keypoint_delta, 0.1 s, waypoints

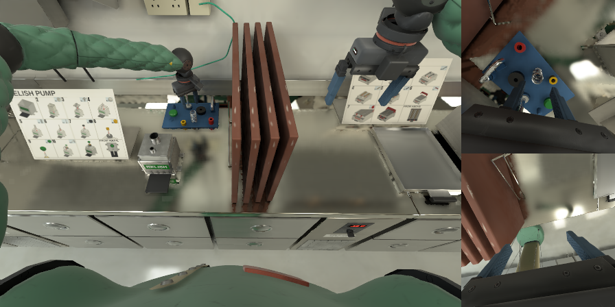R 279 304 362, 0 100 0, 100 0 -2, 110. L -186 645 739, 0 100 0, -81 0 -58, 50. Base. Camera 1650, 0 82 58, 100 0 0

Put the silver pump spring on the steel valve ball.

R500500500499500500499500500 L501527500499500500499500501 B500499500
